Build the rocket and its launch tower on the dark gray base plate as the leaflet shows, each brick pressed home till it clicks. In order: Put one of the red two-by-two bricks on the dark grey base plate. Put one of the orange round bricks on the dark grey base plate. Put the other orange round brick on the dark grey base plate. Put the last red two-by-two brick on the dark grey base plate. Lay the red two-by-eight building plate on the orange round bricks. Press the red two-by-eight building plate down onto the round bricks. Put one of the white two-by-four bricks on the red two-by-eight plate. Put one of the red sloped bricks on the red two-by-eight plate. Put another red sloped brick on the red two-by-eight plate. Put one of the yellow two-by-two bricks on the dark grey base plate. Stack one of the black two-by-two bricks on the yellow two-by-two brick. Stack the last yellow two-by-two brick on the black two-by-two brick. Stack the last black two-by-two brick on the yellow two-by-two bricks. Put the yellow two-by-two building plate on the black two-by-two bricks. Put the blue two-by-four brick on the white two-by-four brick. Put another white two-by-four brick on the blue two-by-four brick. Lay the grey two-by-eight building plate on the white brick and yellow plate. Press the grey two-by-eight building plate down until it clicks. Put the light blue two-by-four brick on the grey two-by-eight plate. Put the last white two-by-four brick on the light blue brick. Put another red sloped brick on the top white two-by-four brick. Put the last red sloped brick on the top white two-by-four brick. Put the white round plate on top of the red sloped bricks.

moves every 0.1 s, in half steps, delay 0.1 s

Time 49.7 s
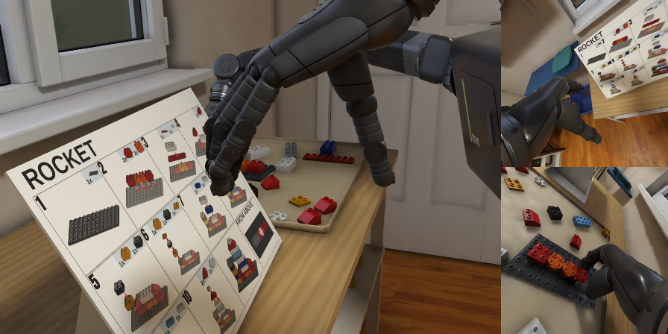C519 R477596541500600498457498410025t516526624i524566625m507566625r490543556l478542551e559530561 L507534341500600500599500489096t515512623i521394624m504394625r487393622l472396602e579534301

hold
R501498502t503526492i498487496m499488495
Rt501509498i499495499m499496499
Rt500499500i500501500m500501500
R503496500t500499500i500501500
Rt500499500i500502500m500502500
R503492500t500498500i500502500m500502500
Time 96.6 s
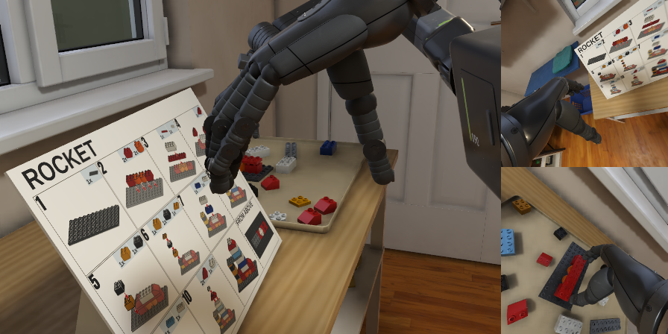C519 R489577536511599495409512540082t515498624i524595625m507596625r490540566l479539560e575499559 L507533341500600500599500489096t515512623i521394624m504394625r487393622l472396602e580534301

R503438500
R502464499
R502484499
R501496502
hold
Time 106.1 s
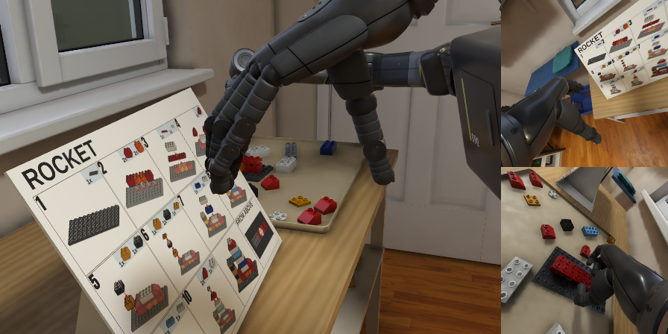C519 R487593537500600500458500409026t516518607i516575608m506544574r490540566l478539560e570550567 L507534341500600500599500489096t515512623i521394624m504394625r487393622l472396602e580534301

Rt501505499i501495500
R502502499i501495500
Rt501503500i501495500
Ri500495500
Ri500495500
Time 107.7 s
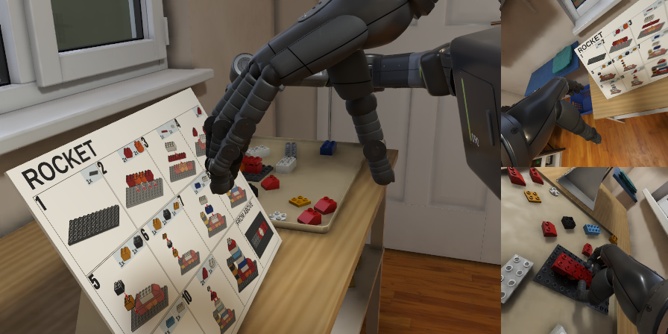C519 R487595537500600500458500409015t517525607i517567608m506544568r490540561l479539555e571550567 L507534341500600500599500489096t515512623i521394624m504394625r487393622l472396602e580534301

R500472500m501500497r500501497l500500498
R502468499
R502478496500498500500m500500497l500501498
R502498496500496500500
R502510496m500501498r500501499l500501499
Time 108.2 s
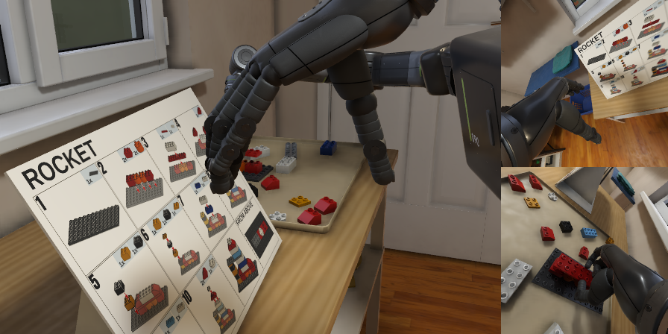C519 R487590537500600500459500409015t517525607i517567608m506544564r490541557l479540552e570549567 L507534341500600500599500489096t515512623i521394624m504394625r487393622l472396602e580534301

R502512499
hold
R501502502r499501499l500501499
hold
hold
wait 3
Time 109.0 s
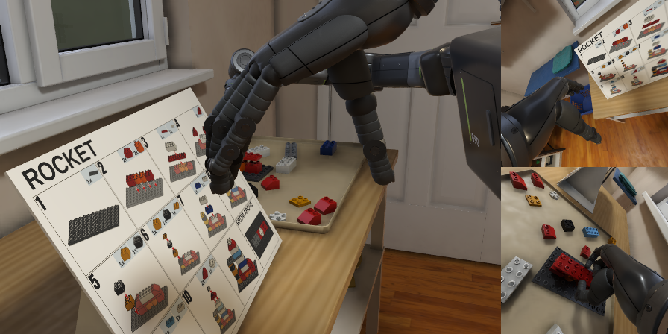C519 R487592536500600500460500408016t517525607i517567608m507545563r490542556l478541551e570550566 L507534341500600500599500489096t515512623i521394624m504394625r487393622l472396602e580534301

R502502499499498496500
R502508499498498491500
R502514499498498491500
R500514500
R501512502
R501508502
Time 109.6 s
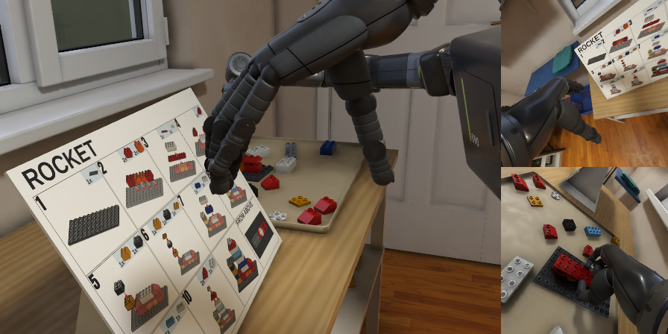C519 R487595536504600499461500408016t517525607i517567608m507545563r490542556l478541551e568551565 L507534341500600500599500489096t515512623i521394624m504394625r487393622l472396602e580534301

R506500498
R509496498
R506496500
R498498507
R491498505
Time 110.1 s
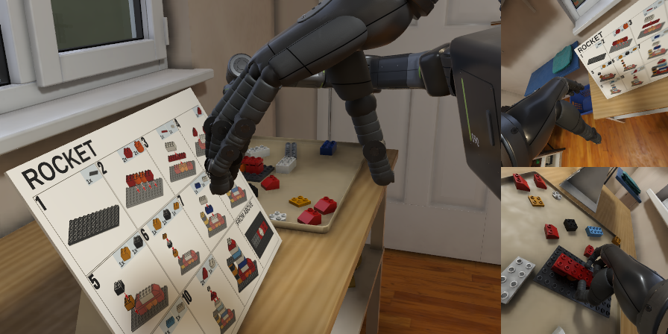C519 R488595536504600499461500408016t517525607i517567608m507545563r490542556l478541551e568551565 L507534341500600500599500489096t515512623i521394624m504394625r487393622l472396602e580534301

R492498499
R500498494
R512500492
R512504498
R504510502e503496500
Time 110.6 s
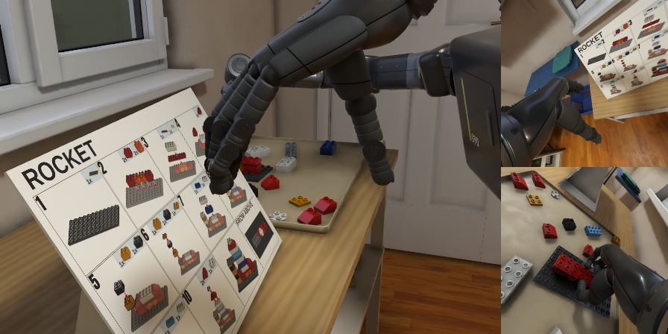C519 R487595536504600499461500408016t517525607i517567608m507545563r490542556l478541551e568551565 L507534341500600500599500489096t515512623i521394624m504394625r487393622l472396602e580534301

R498512504
R498514504
R500516503
hold
R501508504
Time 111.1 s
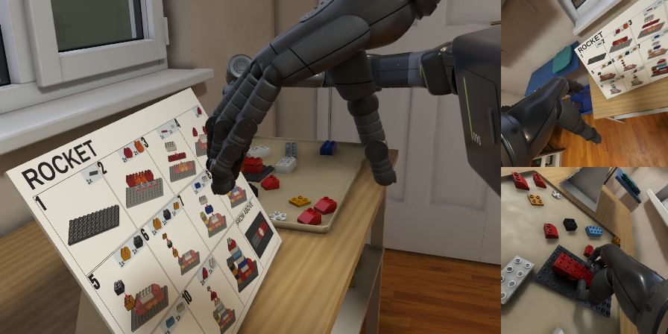C519 R487596536504600498461500408016t518525606i517567607m507545563r490542556l478541551e568550565 L507534341500600500599500489096t515512623i521394624m504394625r487393622l472396602e580534301

R500500503
hold
hold
R501500502
hold
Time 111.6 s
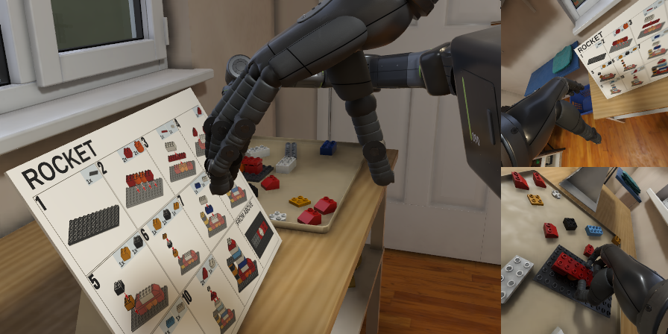C519 R487596536504600499461500408016t518525607i517567608m507545563r490542556l478541551e568550565 L507534341500600500599500489096t515512623i521394624m504394625r487393622l472396602e580534301

hold
R501498502t500502499i501496499
Rt500500499i500499500
R501496502t500499500i500501500
Rt500498500i500502500
R503496500t500497500i500503500
R503492500t499496500i499503500
R503476500t499495500i499506500m500499504r500500503l500499503
R502462499t499496500m500499506r500499503
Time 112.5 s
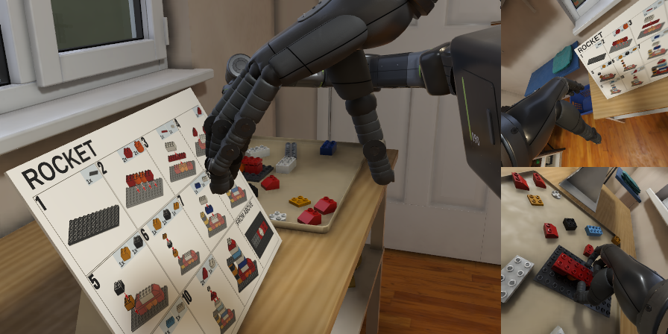C519 R487595536504600499461500408022t517521606i517571608m507545563r490542556l478541551e568550565 L507534341500600500599500489096t515512623i521394624m504394625r487393622l472396602e580534301

R502468499m500500506r500498507l501498506
Rm500500506r500499505l501499504
R501496502m500500506
Rr500500502l500500502
Rr500500502
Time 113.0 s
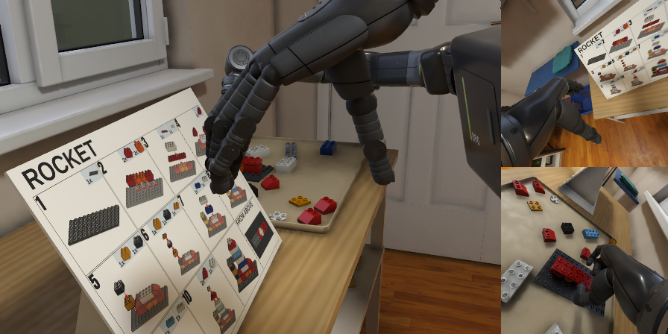C519 R487590536504600499461500408026t517518606i516575608m507544573r490540563l478539557e568549565 L507534341500600500599500489096t515512623i521394624m504394625r487393622l472396602e580534301

Rt500500501i500501501m499500501
Rt501496508i500507510m499501512
Rt501487515i501519516m498510532r500500501
Rt497477515i505525513m499538546l501500501
Rt498475509i507520506m501559537r500500501
Rt499484502m502544518
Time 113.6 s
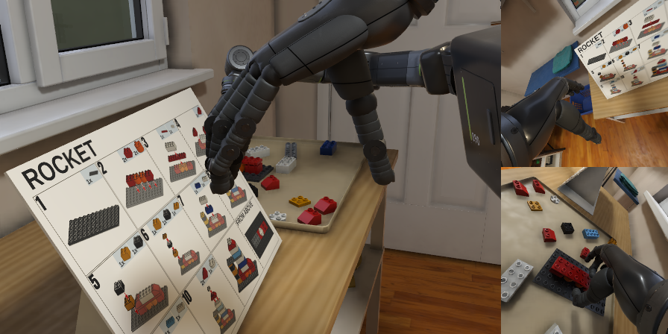C519 R487590536504600499461500408055t517505621i517595624m504555608r490540565l478539559e568549565 L507534341500600500599500489096t515512623i521394624m504394625r487393622l472396602e580534301

Ri503503500m502525502
Rt500498499m500511499
Ri501501500
hold
R504494499500504500500t499508501i500496501m500495500
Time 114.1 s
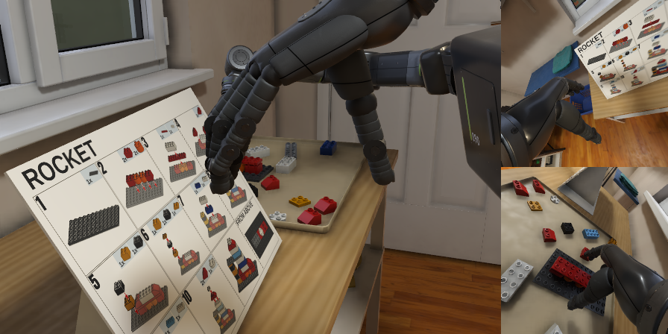C519 R487590536504600499461500408096t516488623i523606624m506606625r490540566l479539559e568549565 L507534341500600500599500489096t515512623i521394624m504394625r487393622l472396602e580534301

R509482495501518502500t500510502i500494501m500489500
R518472493503536500500i500496500m500495500
R528474490504556499500i500500499m500495500
R537482487504568499500t500502500i500503498m500497500
R540490485504576499500
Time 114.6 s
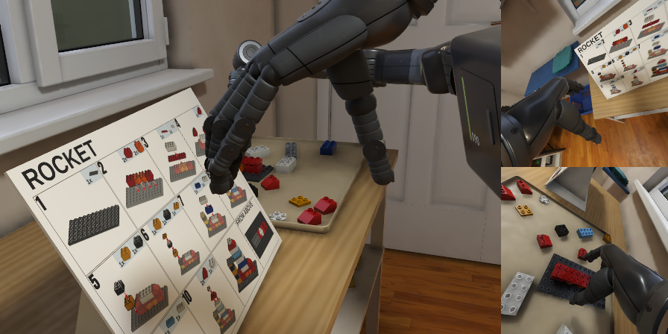C519 R490587535504600500443502418084t515498625i523595627m506598625r490540566l479539559e574547568 L507534341500600500599500489096t515512623i521394624m504394625r487393622l472396602e580534301

R538492483504578499500i501504498
R535494483505582496500i501504498
R534494484503582495500t500505500i500507498m500497500
R534492484503582495500t500499500i500509498m501500500
R535494486503580495500t500499500i500504498
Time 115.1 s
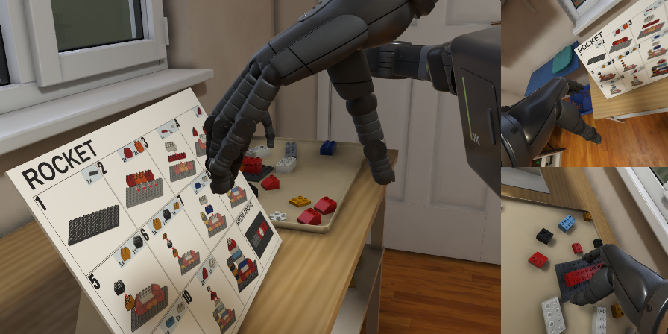C519 R498585531507600501406507468080t515500624i523596627m506595625r490540566l479539559e588543573 L507534341500600500599500489096t515512623i521394624m504394625r487393622l472396602e580534301

R537494485502580493500m500501500e493492501
R537498485500576494500i500496500
R531508487500564494500i500496500
R525520489499546496500
R516528494500526497500
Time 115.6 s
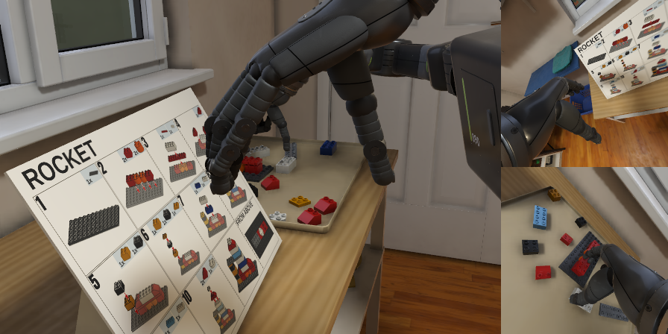C519 R507585528510599497405511528082t515499624i523597626m506595625r490540566l479539559e587542573 L507534341500600500599500489096t515512623i521394624m504394625r487393622l472396602e580534301

R510528497
R507526499
R507530499m500500501
R510534499i501499500
R508532501
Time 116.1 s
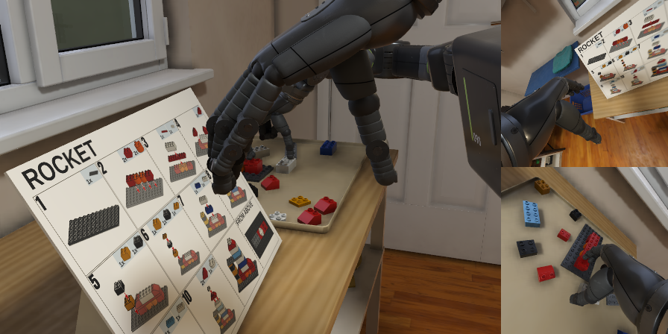C519 R508589527508600497409508540081t515499624i523596625m506595624r490540566l479539559e586543572 L508534340500600500599500489096t515512623i521394624m504394625r487393622l472396602e580534301

R506522500
R500510503m500499502
R498498504i501498500
R490486506i501498500m500499502
R475474513i500499500m500500502
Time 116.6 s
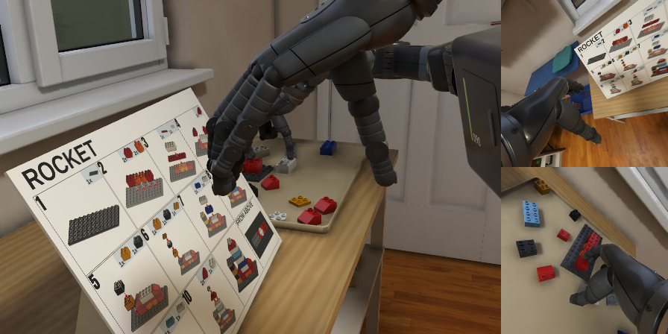C519 R508588527508600497409508540081t515499624i524595625m507595625r490540566l479539559e586544572 L507534341500600500599500489096t515512623i521394624m504394625r487393622l472396602e580534301

R451466523i499500500
R425474535i499501500m500500499
R412492538499500498500e445500481
R425514532
R451526520
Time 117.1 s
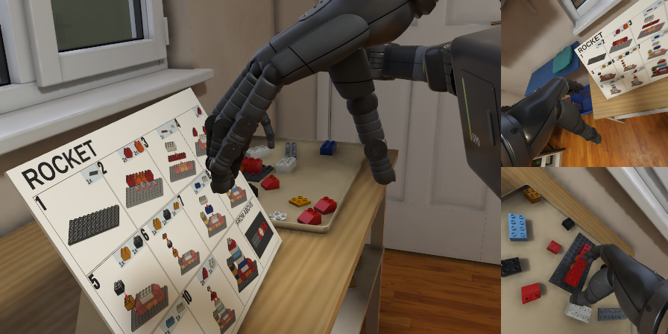C519 R496584533511599495409512539081t515499624i523595625m506595626r490540566l479539559e578544570 L507533341500600500599500489096t515512623i521394624m504394625r487393622l472396602e580534301

R481532508
R498530504
R506528500
R510532499m500504501
R510536499m500504502
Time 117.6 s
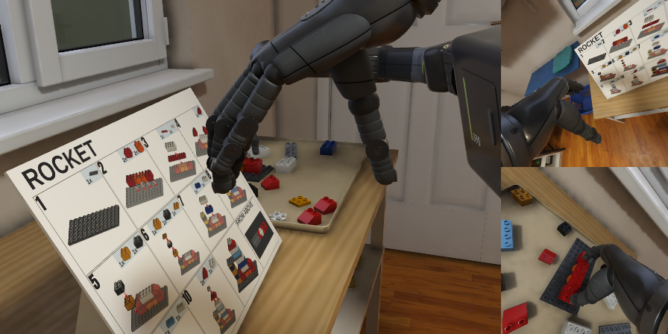C519 R489588535509599496409510539080t515499624i523595625m506592624r490540566l479539559e575545569 L508533340500600500599500489096t515512623i521394624m504394625r487393622l472396602e580534301

R510536499m500504502
R506522500i501499501m500504503
R503508503
R498496504m500505503
R503486500i500498500
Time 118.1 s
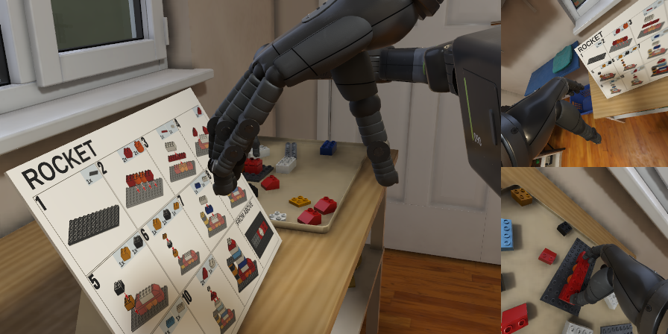C519 R489589535508600497409508540081t515499624i524596626m506593624r490540566l479539559e575545569 L508534340500600500599500489096t515512623i521394624m504394625r487393622l472396602e580534301

R522474492m500506502
R551468480i500500499
R582474467i500501500m500498499
R597492460i500501500m500496498
R582514467
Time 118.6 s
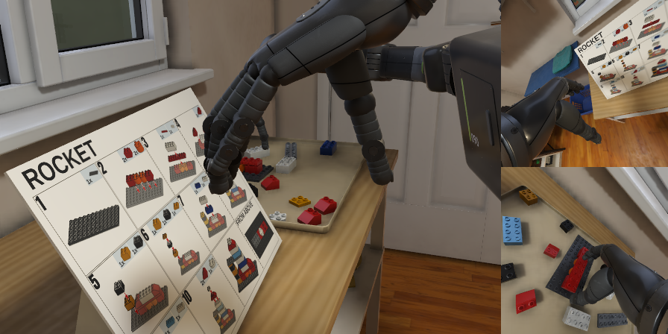C519 R497584532511599496409512539082t515499624i524595625m506598627r490540566l479539559e579544570 L507533341500600500599500489096t515512623i521394624m504394625r487393622l472396602e580534301

R553526479
R525532489
R512530495
hold
R506516500
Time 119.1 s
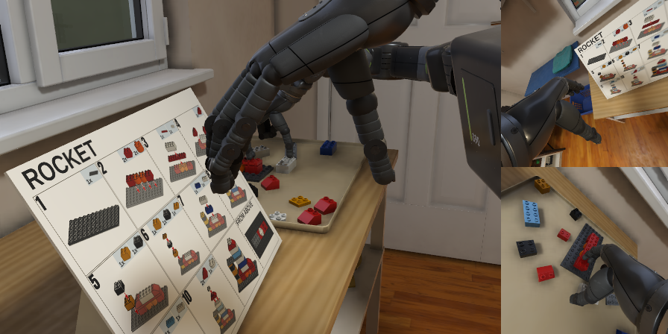C519 R508588527510599496409511539081t515499624i523595625m506595625r490540566l479539559e585544572 L507533341500600500599500489096t515512623i521394624m504394625r487393622l472396602e580534301

hold
hold
R506520500
R507526499
R509534498m500499501
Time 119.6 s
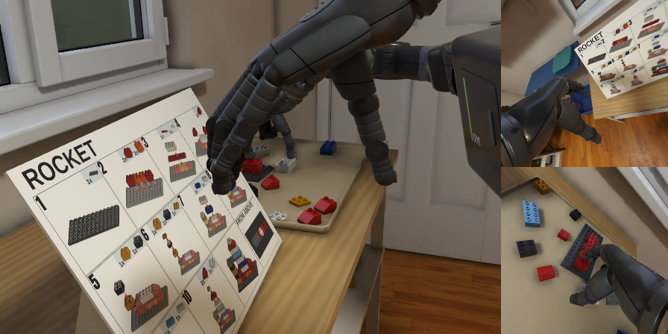C519 R508588527508600496409509539082t515499624i524595625m506596625r490540566l479539559e586544572 L507534340500600500599500489096t515512623i521394624m504394625r487393622l472396602e580534301

R507536499e497500500
R506526500
R503512503i501498501m500498502
R498500504
R495488504
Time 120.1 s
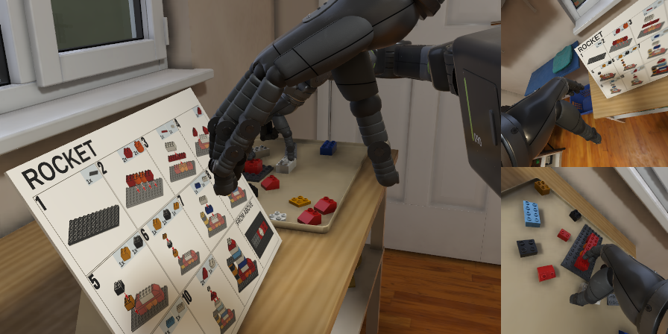C519 R509589527507600497408507540082t515499624i524596625m506596624r490540566l479539559e586543573 L508534340500600500599500489096t515512623i521394624m504394625r487393622l472396602e580534301

R500478503
R501470502m499499501
R503474500i499501500m500500499
Ri499501499m500501499
hold
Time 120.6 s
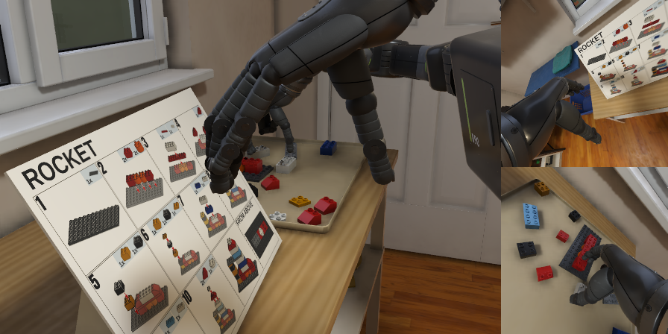C519 R508585527511599496409512539080t515499624i524594626m506594626r490540566l479539559e585542572 L507533341500600500599500489096t515512623i521394624m504394625r487393622l472396602e579534301

hold
hold
R479490510
R454482520
R423488533
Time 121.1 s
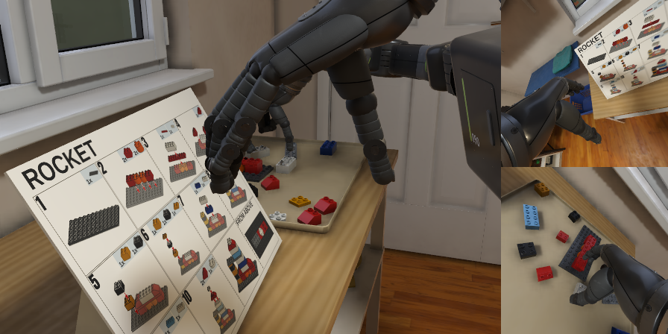C519 R507584528511599495409512539081t515499624i523595625m506595625r490540566l479539559e584542572 L507533341500600500599500489096t515512623i521394624m504394625r487393622l472396602e580534301

R409504541
R420522536
R447532524
R478536511
R495534504
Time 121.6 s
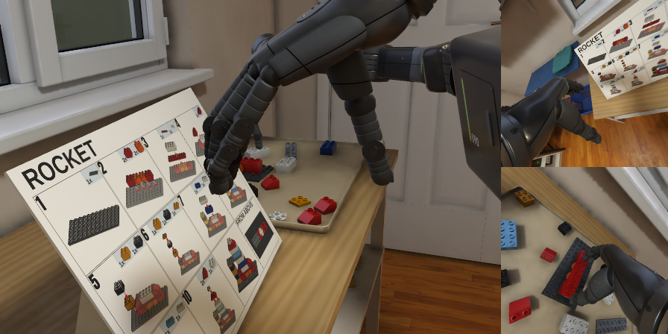C519 R490586535512599495409513539081t515499624i523595625m506595625r490540566l479539559e574545569 L507534341500600500599500489096t515512623i521394624m504394625r487393622l472396602e580534301

R506528498
R510530497
R510536497e504502502
R512540498m501500502
R507526499m501500503
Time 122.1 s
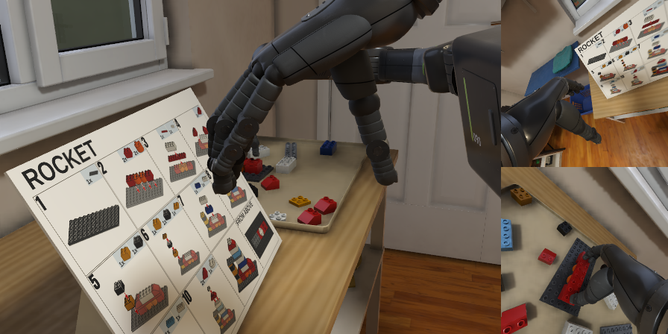C519 R489589535508600497409508540081t515499624i523596625m506595623r490540566l479539559e575546569 L508534340500600500599500489096t515512623i521394624m504394625r487393622l472396602e580534301

R504510502i501499501m501500504
R498496501495500488500
R497486503
R498476501m501501502
R503468500
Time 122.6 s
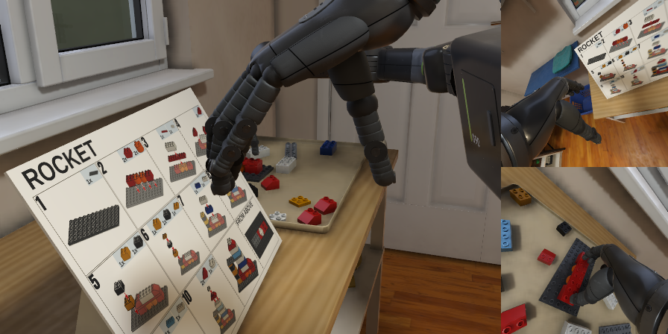C519 R489588536510599496409510540080t515499624i524595626m506594626r490540566l479539559e574545569 L507534341500600500599500489096t515512623i521394624m504394625r487393622l472396602e579534301

R504472499m500500499
hold
hold
hold
R505494488
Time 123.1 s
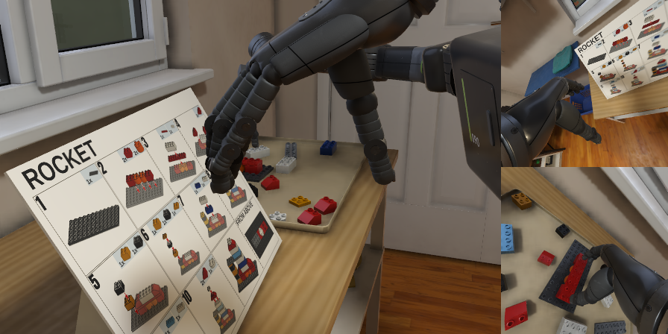C519 R489584535511599495409512540081t515499624i524595626m507595626r490540566l479539559e573544569 L507533341500600500599500489096t515512623i521394624m504394625r487393622l472396602e580534301

R509492477
R511504473498500501500
R509524479
R507534489
R505532496
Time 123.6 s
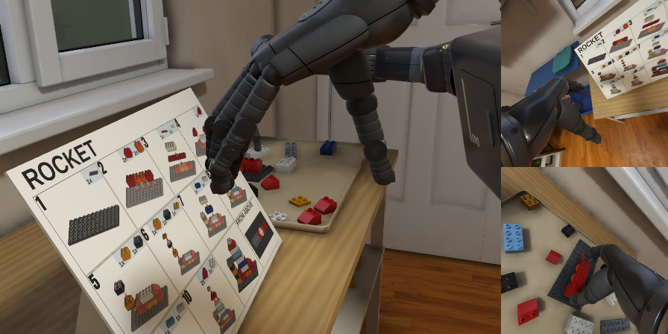C519 R490586531511599495409512540081t515499624i524595626m507595626r490540566l479539559e573544568 L507534341500600500599500489096t515512623i521394624m504394625r487393622l472396602e580534301

R504524499
R507520499
R509524498
R509526498
R506518500
